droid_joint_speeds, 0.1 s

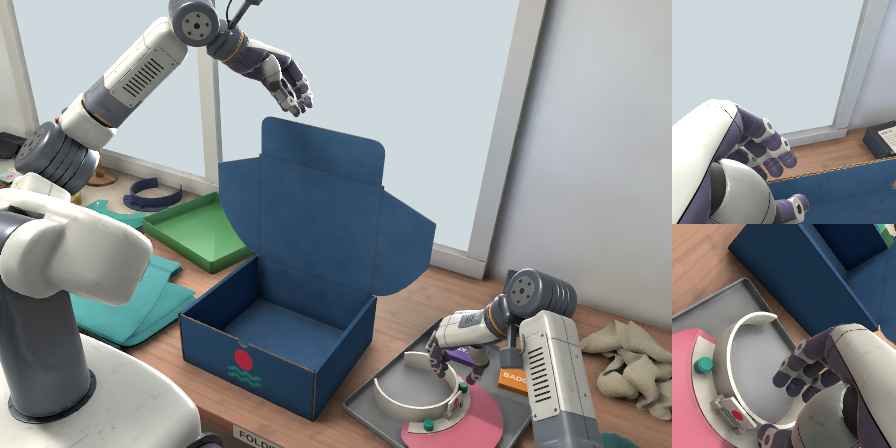R joints 67 64 -44 95 108 -93 -63, 512 -331 104, 16 -6 -98, -1 100 -6, 33, tips 15 23 124, 21 71 125, 4 71 126, -12 71 122, -28 73 109. L joints 120 22 -64 64 88 -84 65, 611 38 469, 7 -60 -80, -100 -6 -3, 23, tips 15 -28 124, 21 -66 125, 4 -66 125, -12 -66 122, -27 -68 109. Torso joints 515. Camera -184 -413 739, 80 37 -48, 45 -89 6

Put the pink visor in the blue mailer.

[-0.07, -0.07, -0.02, -0.24, 0.20, -0.17, 0.04, 0.66, 0.000, 0.000, 0.000, 0.000, 0.000, 0.000, 0.000, 0.000, 0.000, 0.000, 0.000, 0.000, 0.000, 0.000, 0.000, 0.00, 0.00, 0.00, 0.00, 0.00, 0.00, 0.00, 0.76, 0.000, 0.000, 0.000, 0.000, 0.000, 0.000, 0.000, 0.000, 0.000, 0.000, 0.000, 0.000, 0.000, 0.000, 0.000, 0.000]
